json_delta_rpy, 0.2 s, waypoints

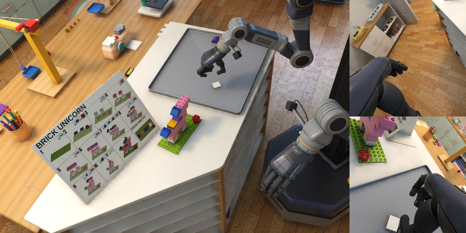R 376 -343 92, 0 0 -100, 93 -37 0, 26, tips 16 19 107, 16 75 108, 6 44 74, -10 40 66, -21 39 60. L 516 231 235, 0 0 -100, -100 0 0, 96, tips 15 12 123, 21 -106 124, 4 -106 125, -13 -107 122, -28 -104 102. Base. Camera 909 553 1139, -22 -59 -78, -86 49 -14

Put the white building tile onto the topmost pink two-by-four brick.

{"right": {"position": {"x": -18.8, "y": -8.8, "z": -27.5}, "rotation": {"roll": 0.0, "pitch": 0.0, "yaw": 4.7}, "thumb": {"thumb_x": 0.2, "thumb_y": 0.2, "thumb_z": 0.2}, "index": {"index_x": -0.1, "index_y": 0.1, "index_z": 0.0}, "middle": {"middle_x": 0.0, "middle_y": 0.0, "middle_z": -0.6}, "ring": {"ring_x": -0.1, "ring_y": 0.2, "ring_z": 0.1}, "little": {"little_x": -0.4, "little_y": 0.5, "little_z": -0.1}}, "left": {"position": {"x": 0.2, "y": 0.0, "z": -0.2}, "rotation": {"roll": 0.0, "pitch": -0.1, "yaw": 0.0}}}
